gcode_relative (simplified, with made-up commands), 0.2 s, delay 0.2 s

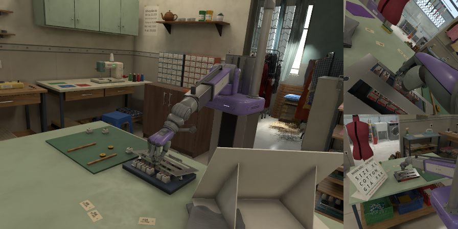R 781 228 81, 19 2 -98, 97 12 19, 0, tips 16 42 120, 22 57 121, 7 56 123, -8 28 67, -17 30 58. Base. Camera 1357 857 518, -68 -68 -27, -72 69 8

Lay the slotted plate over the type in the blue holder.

G91 G1 X7.1 Y0.9 Z-0.1 A0.2 B-1.9 C0.0 S0.0
M100 (ring) 0.1 0.3 -1.1
